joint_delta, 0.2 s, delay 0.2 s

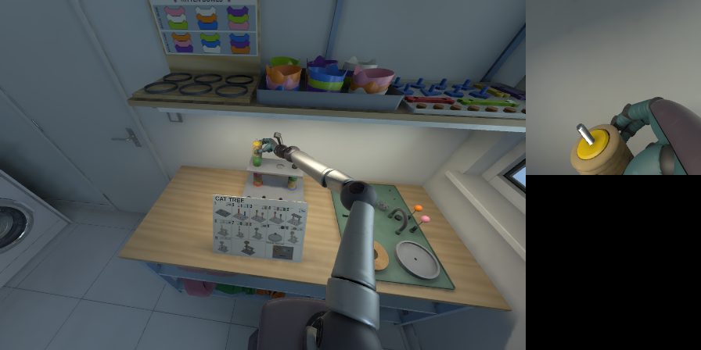R joints 15 80 67 52 -17 13 18, 822 278 306, 11 89 -44, 99 -10 5, 55, tips 15 11 124, 24 82 125, 6 81 126, -10 43 56, -22 42 51. Torso joints 772. Base. Camera 26 163 862, 72 8 -69, 11 -99 0

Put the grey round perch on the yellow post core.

R500500500499500501500510t500495500i499505500m500506499r500498506l501499506 B500500500
